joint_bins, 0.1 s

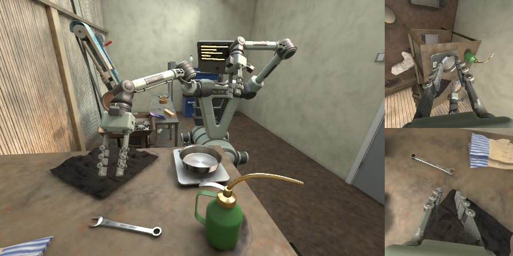R joints 115 10 126 47 71 53 -46, 787 -550 73, 60 -10 -79, -17 -98 -1, 34. L joints 141 13 -103 96 105 -67 11, 538 -105 245, 59 -20 -78, 79 35 51, 34. Torso joints 196. Camera 1224 -418 370, -91 19 -37, 18 98 5

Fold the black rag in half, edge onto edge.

123 134 129 116 128 130 131 74 125 133 126 138 111 144 112 74 127
